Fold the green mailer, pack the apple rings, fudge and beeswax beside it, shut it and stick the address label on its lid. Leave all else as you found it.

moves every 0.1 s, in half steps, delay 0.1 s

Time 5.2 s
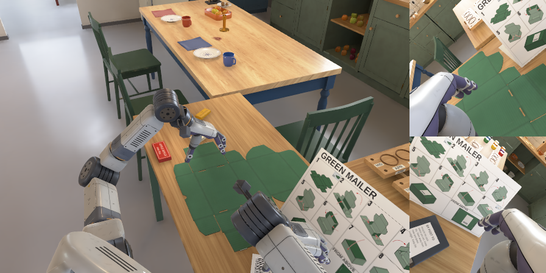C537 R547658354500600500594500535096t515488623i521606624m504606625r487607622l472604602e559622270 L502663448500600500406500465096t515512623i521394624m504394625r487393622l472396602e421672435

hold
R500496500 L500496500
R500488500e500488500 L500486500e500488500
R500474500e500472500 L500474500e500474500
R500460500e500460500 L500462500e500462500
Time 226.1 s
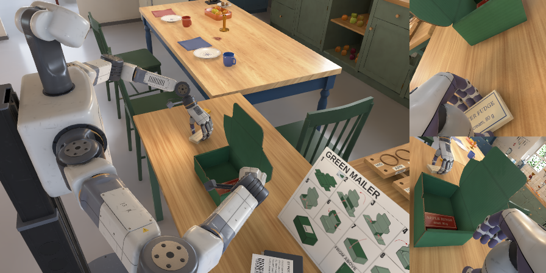C537 R532684428505597525519474595045t515517624i521577626m504577625r488577621l472579609e485624325 L495723554500600500425500566046t516484624i521423625m504423625r487424622l473426609e402648578

Lt500487498i500508499m500505499l500502500
hold
hold
L500470500
L500440496500502500500
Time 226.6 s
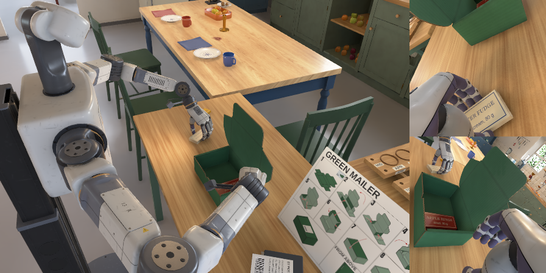C537 R532684428505597525519474595045t515517624i521577626m504577625r488577621l472579609e485624325 L495722554500600500425500567045t516484624i521424625m504424625r487425622l473428609e402648578

L505420481500506500500e498466510
L506422458500514500500e509470507
L510434428500524500500e527482501
L513450405498532501500e541496495
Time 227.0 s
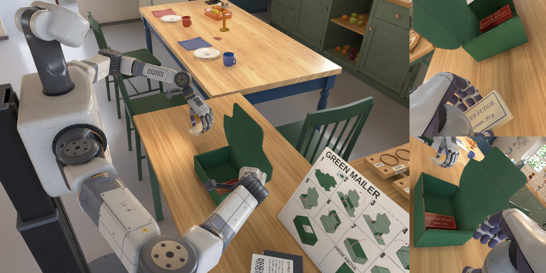C537 R532684428505597525519474595045t515517624i521577626m504577625r488577621l472579609e485624325 L496707546500600501432500573045t516484624i521424625m504424625r487425621l473428609e403642579

L516458392498536501500e554504489
L519458394500536500500e562502486
L520462395500534500500e566502482
L523468394500530500500e575502476
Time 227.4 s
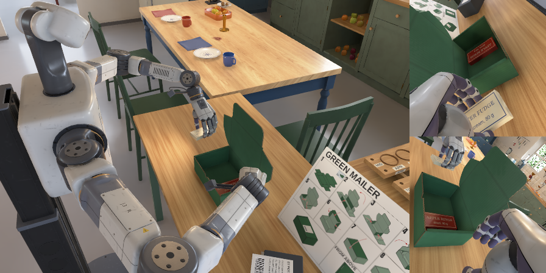C537 R532684428505597525519474595045t515517624i521577626m504577625r488577621l472579609e485624325 L500698524500600500452500588044t516484624i521424625m504424625r487425621l473428609e415643576

L535480395500518500500e579504470
L544490396500508500500t499487498e582510462
L550496395e582506458
L550504400
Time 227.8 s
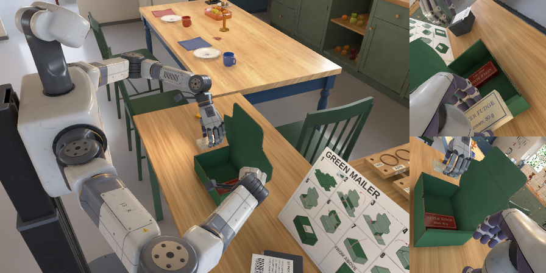C537 R532684428505597525519474595045t515517624i521577626m504577625r488577621l472579609e485624325 L508695503500600501460499592045t516484624i521424625m504424625r487425621l473428609e432644569

L544526415
L534552433
L519574463
L507584486
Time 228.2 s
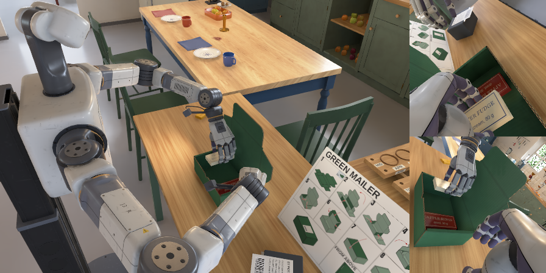C537 R532684428505597525519474595045t515517624i521577626m504577625r488577621l472579609e485624325 L515704488500600501460499592044t516484624i521424625m504424625r487425622l473428609e443649560

L500584500
L498576501e496532486
L499556503e500522489
L500538500e499514494
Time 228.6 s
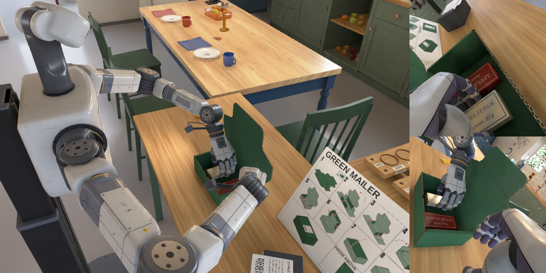C537 R532684428505597525519474595045t515517624i521577626m504577625r488577621l472579609e485624325 L515720489500600500460499592044t516484624i521424625m504424625r487425622l473428609e442656557

L500520500
hold
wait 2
Lt499490499i500505500m500503500r501502500
Lt500497500i500502500m500501500r500501500
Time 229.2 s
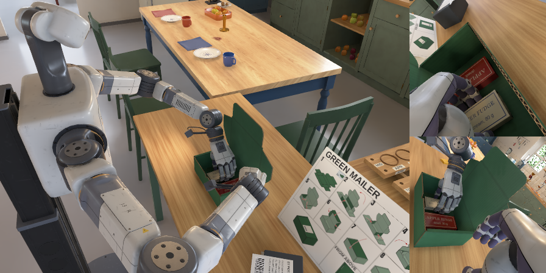C537 R532684428505597525519474595045t515517624i521577626m504577625r488577621l472579609e485624325 L515722488500600500460500592047t516485624i521424625m504424625r487425622l473428609e442657556

Lt500501500i500499500m500499500r500499500l500499500
Lt500503500i500497500m500497500r500497500l500496500
Lt500505500i500495500m500495500r500495500l500494500
Lt500507500i500492500m500492500r500490500l500489500
Lt499505500i500494500r500492500
Lt499502500m500496500
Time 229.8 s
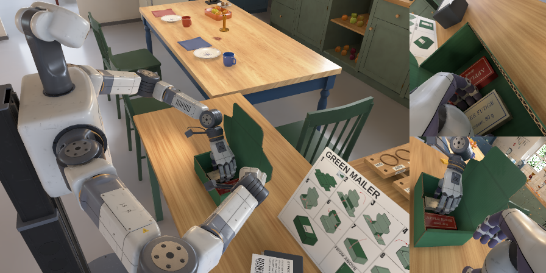C537 R532684428505597525519474595045t515517624i521577626m504577625r488577621l472579609e485624325 L515722489500600500460500592060t516491624i521416625m504416625r487415622l473417609e442657557

Lr500499500l500497500
Ll500497500
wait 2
L500470500l500499500
L500436500
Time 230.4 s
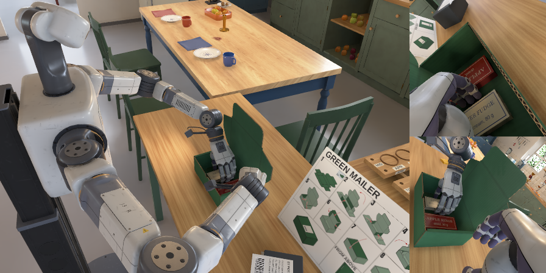C537 R532684428505597525519474595045t515517624i521577626m504577625r488577621l472579609e485624325 L515721488500600500460500592062t515492624i521415625m504415625r487414622l473412609e442657557

L500410500
L497406503
L488412523e490456526
L475428548e470460537
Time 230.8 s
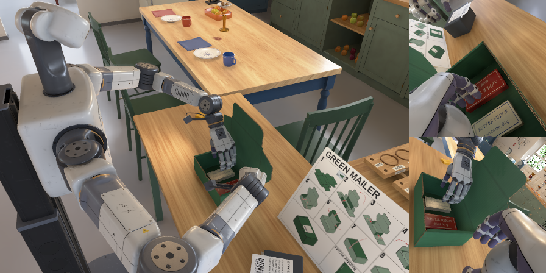C537 R532684428505597526519474595045t515517624i521577626m504577625r488577621l472579609e485624325 L514702490500600501460500592062t515492624i521415625m504415625r487414622l473412609e441648561

L460456574e445470548
L452480591
L449494599
L453496601499496503500
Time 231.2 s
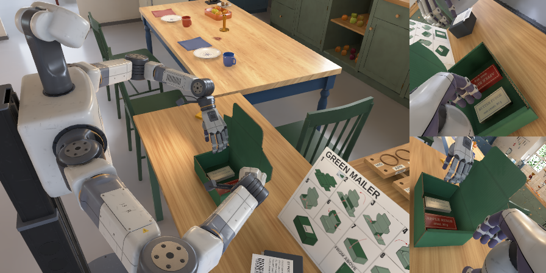C537 R532684428505597526519474595045t515517624i521577626m504577625r488577621l472579609e485624325 L505696507500600500460500592062t515492624i521415625m504415625r487414622l473412609e428644571

L460500603501488502500
L468506608500480500500e426482530
L478512610500474500500
L485514611500470500500
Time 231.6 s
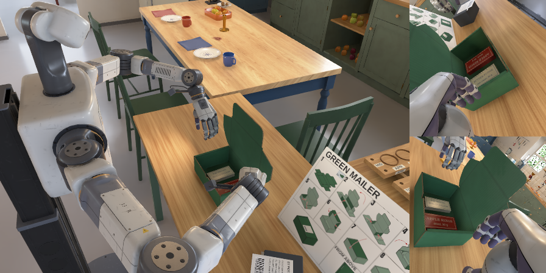C537 R532684428505597526519474595045t515517624i521577626m504577625r488577621l472579609e485624325 L498697529500600500449500586062t515492624i521415625m504415625r487414622l473412609e412641578

L492518611500472500500
L496520611500476500500
L498522610501480502500
L500520611501482502500
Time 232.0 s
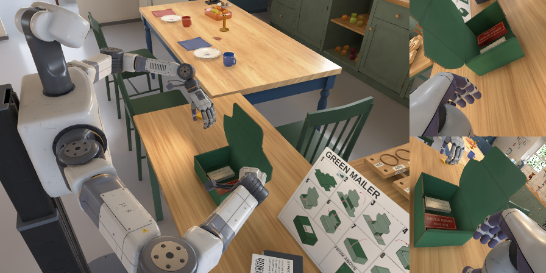C537 R532684428505597525519474595045t515517624i521577626m504577625r488577621l472579609e485624325 L497701552500600500434500576062t515492624i521415625m504415625r487414622l473412609e404641579

L500522611500484500500e494498501
L502522610502484499500
L500522611502482499500
L501522608502482499500
